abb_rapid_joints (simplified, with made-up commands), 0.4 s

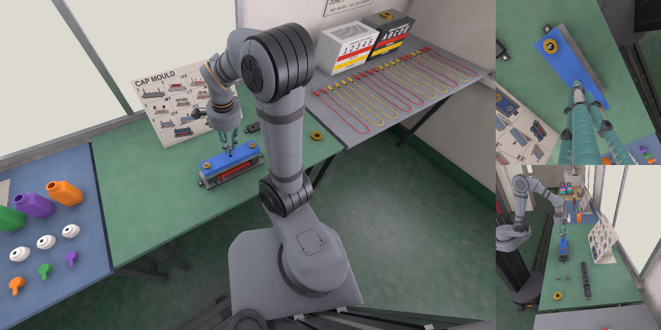R joints -15 -12 10 119 -17 57 73, 479 168 159, 3 -1 -100, -87 -50 -2, 23. Torso joints 722. Base. Head -8 57. Camera 10 160 743, 54 -7 -84, -13 -99 0
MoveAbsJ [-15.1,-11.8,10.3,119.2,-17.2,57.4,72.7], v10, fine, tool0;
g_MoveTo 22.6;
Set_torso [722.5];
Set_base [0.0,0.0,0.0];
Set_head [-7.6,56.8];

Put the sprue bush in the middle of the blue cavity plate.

MoveAbsJ [-15.0,-11.7,10.8,120.5,-16.2,55.0,73.2], v20, fine, tool0;
g_MoveTo 15.2;
